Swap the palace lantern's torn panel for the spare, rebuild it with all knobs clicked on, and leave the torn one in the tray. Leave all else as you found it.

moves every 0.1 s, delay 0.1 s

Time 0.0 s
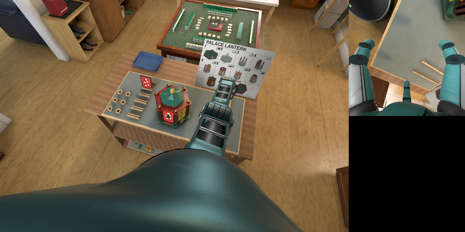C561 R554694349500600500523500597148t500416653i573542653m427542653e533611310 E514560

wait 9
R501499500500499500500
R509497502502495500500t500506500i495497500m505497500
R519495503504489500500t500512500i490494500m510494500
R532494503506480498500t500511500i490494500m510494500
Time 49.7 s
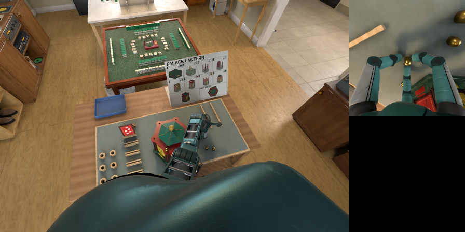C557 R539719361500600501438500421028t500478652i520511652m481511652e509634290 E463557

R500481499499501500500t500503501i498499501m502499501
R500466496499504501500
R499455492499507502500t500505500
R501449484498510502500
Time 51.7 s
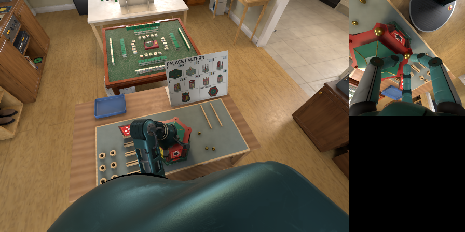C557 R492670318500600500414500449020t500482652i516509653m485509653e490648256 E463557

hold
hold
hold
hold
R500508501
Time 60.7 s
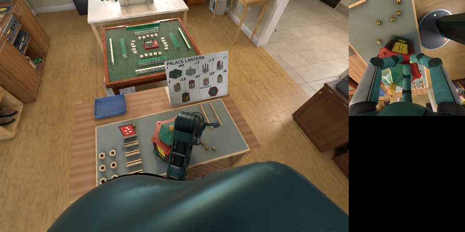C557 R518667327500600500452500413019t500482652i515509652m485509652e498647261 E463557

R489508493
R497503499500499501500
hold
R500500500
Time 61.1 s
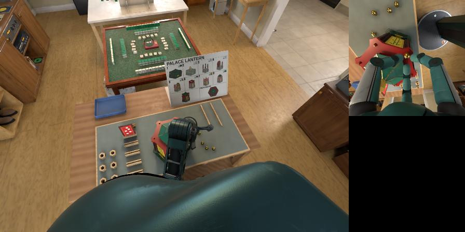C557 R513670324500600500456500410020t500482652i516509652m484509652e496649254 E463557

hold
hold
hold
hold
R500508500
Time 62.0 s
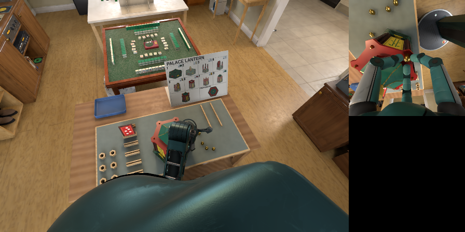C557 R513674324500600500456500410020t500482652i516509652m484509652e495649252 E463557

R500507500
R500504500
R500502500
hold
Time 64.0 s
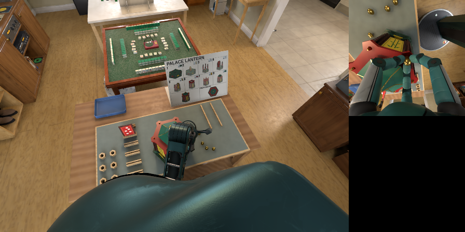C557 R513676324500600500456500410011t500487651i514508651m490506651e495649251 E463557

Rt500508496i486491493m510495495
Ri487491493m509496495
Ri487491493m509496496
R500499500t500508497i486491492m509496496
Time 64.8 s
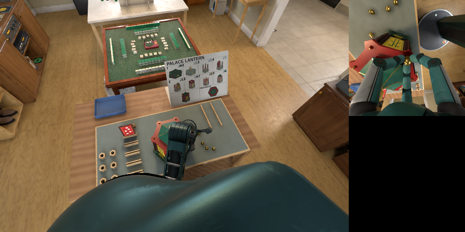C557 R513675324500600500456500410012t500486652i514508652m490506651e495649251 E463557

Rt501508496i487491493m509497496
R500499500t501508496i486490492m509497496
R500491500i486490492m510497495
R503482500500501500500t501509495i486490491m510496494
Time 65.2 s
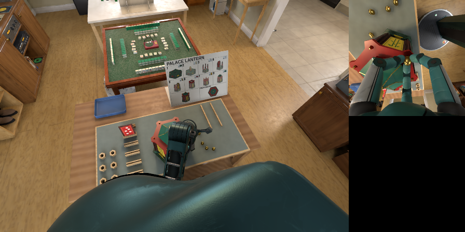C557 R513674324500600500456500410012t500486652i514508652m489506651e495649252 E463557

R513480501500505500500t501509495i485490491m511496494
R525483503500510500500t501509495i485489491m511496495
R534495505500514500500t501509495i485489491m511497495
R539508506499517501500t501510495i484489490m511496494
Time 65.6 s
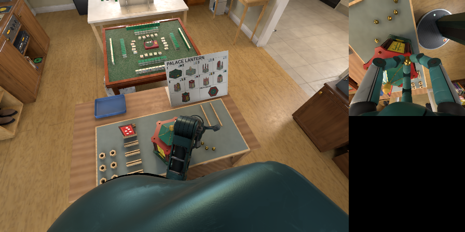C557 R520667325500600500447500415011t500486652i514508652m490506651e497648258 E463557

R538522505499518501500t501510495i484489490m511496494
R534532504499518500500t501511495i483488489m513496493
R528541503499517499500t501511494i483488489m513496493
R522546502499516498500t501511495i484488490m512496494
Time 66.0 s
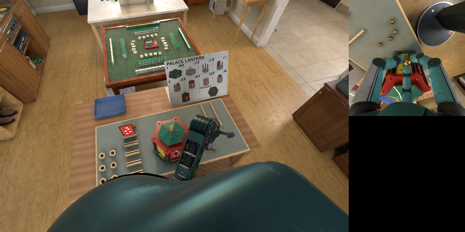C557 R536678327498600499426497432011t500486652i514508652m490506651e501647261 E463557

R515549501500516498500t501511495i484488490m512496494
R509551500501516499500t501511495i484488490m512496494
R503552499501516499500t501511494i484488489m512496494
R498550498501514498500t501508496i487491493m509497496
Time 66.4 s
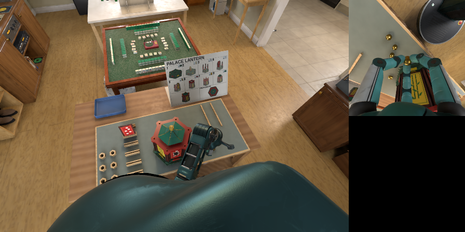C557 R542699328498600499412497452011t500486652i514508652m490506651e501647260 E463557

R497543499501508498500t500503499i496497498m503499499
R498534499501503499500t500499500i501500500m499500500
R499523500t500499500
R499514500t500498500i501501500m498501500
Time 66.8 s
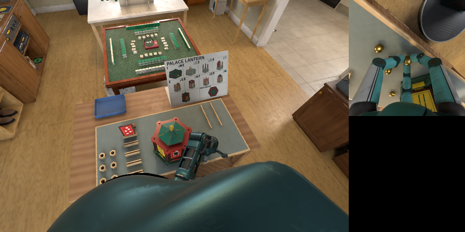C557 R542717327499600499407499462014t500485652i516509653m489507652e501647261 E463557

R499506500t500498500i501501500
Rt500494500i504502500m494503500
Rt500493500i505503500m494503500
Rt500493500i506503500
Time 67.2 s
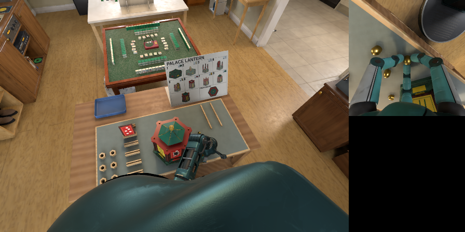C557 R542719328500600500408500462020t500482652i517510652m485508651e501647261 E463557

Rt500494501i506503501m497502501
R500499499t500495501i505503501
R500488499t500497501i502501501
R501474500t500502500i497498499m503498499
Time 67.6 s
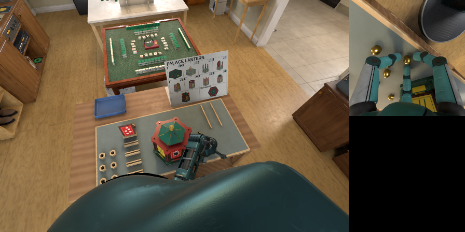C557 R542718327500600500408500462031t500475652i522513652m482511652e501647261 E463557

R501460502500499501500t500508497i490494496m509495496
R500451503500498503500t500501500i499499500m499501500
R499448505500495502500t500501500i499499500m501500500
R497448507501493501500t500497502i503502502m494503502
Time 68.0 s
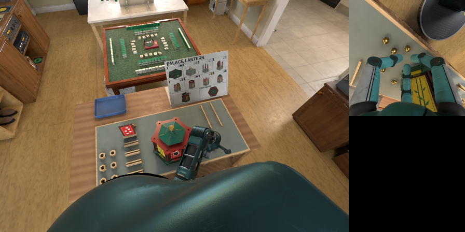C557 R542700328498600500408498460022t500479651i517510651m485509651e501647260 E463557

R492449507501492500500t500499501
R487450507501492500500m497502501
R481452508501492500500
R476455509500492499500
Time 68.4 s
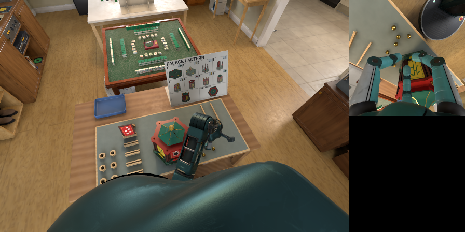C557 R537677331498600503414500449027t500478652i519511652m481511652e502647264 E463557

R469459509500492499500
R464463509500491499500
R459469509499491499500
R455474509498492500500
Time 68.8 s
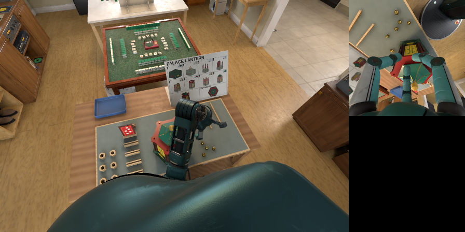C557 R523660335500600503421502438028t500478652i519511652m481511652e500644271 E463557

R452482509498492500500
R452490508499492500500
R460499506499494501500
R471504504499497501500
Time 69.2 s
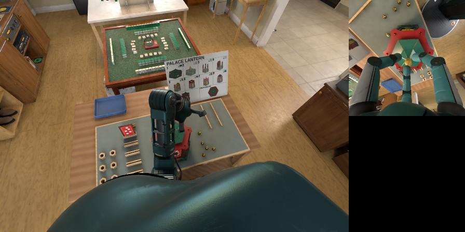C557 R503653338501600501429501429028t500478652i519511652m481511652e493642278 E463557

R485504502499498501500
hold
hold
hold
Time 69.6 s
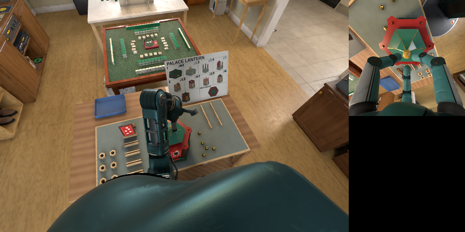C557 R497655339500600500431500428028t500478652i519511652m481511652e490642278 E463557

hold
hold
hold
Rt500496502i504502502m496502502
R500500500t500474505i523513505m477513505
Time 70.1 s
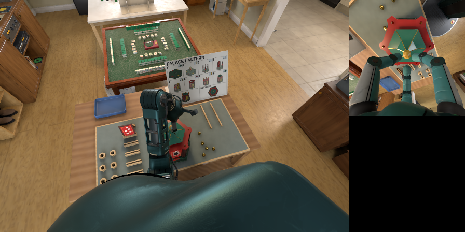C557 R497654339500600500431500428028t500478652i519511652m481511652e490642278 E463557

Rt500449501i542524502m458525502
Rt500428485i558533491m442534491
Rt500441480i554531483m448530483
Ri536521484m463521482
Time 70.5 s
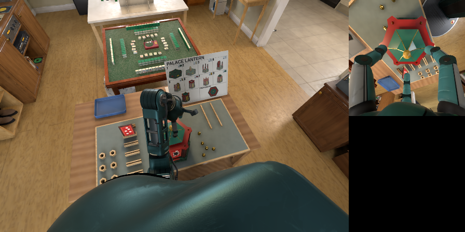C557 R497655339500600500431500428119t500428654i557533656m443533656e490642278 E463557

Rt500486491i520511487m480511487
Rt500492494
hold
Rt500498498
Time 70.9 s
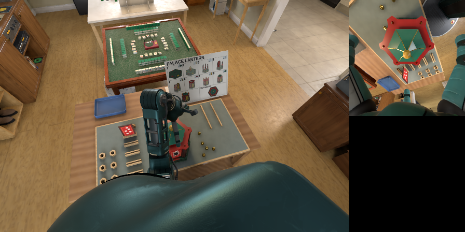C557 R497654339500600500431500428148t500393637i593554639m407554638e490642278 E463557

Rt500500499
R500507500t500505504i495497503m505497503
R500520500t500507505m505497504
R500534500t500502502i499499501m502499501
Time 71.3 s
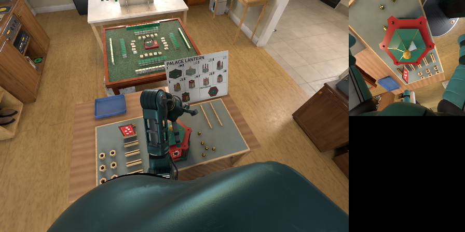C557 R497656339500600500431500428148t500392636i594554638m407554638e490642278 E463557

R500543500t500501500i498499501m502499501
R500542499t500505503i491495506m509495506
R500532499t500501500i498499501m501499501
R500524500t500505503i493496504m507496504
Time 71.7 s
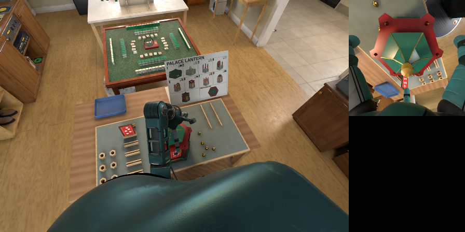C557 R497672339500600500431499428148t500397639i589551641m412551641e491645269 E463557

R500520500t500498499i504502497m496502497
R500514500
hold
hold
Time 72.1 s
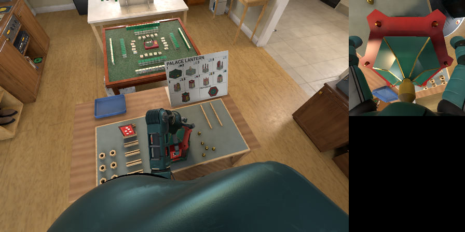C557 R497681339500600500431500428148t500398640i588551642m413550642e491647265 E463557

Rt500502502i498499501m504498503
Rt500508506i493496505m509495507
Rt500512509i490494508m509495507
Rt500511508i490494509m510494508
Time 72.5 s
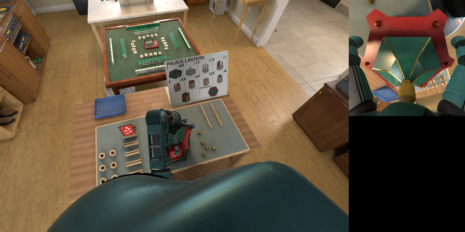C557 R497681339500600500431500428148t500402644i586550643m416549645e491647265 E463557

Rt500509506i490494507m511494506
Rt500498498i497498502m502499501
Rt500503500i491495503m509495503
Rt500511503i483490506m517490506
